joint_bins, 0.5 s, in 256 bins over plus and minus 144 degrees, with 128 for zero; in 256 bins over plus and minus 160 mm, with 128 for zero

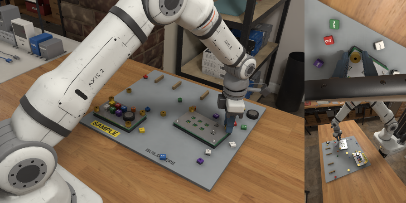R joints 17 46 89 1 45 38, 641 -174 901, 1 0 -100, -82 -57 -1, 27. Torso joints 539. Base. Camera -94 -450 1508, 64 52 -57, 63 -78 0

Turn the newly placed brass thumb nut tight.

128 128 128 128 129 74 62 128 128 128 128
